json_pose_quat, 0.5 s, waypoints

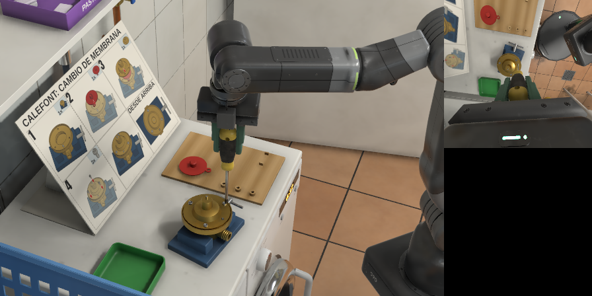R 483 -210 253, 0 0 -100, -85 53 0, 31. Camera 923 725 1152, -31 -68 -66, -91 40 1
{"arm": {"position": [0.483, -0.210, 0.253], "rotation": [0.002, 0.485, -0.874, -0.001], "gripper": 0.031}}

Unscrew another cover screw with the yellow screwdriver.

{"arm": {"position": [0.495, -0.189, 0.253], "rotation": [0.000, -0.038, -0.999, -0.004], "gripper": 0.022}}
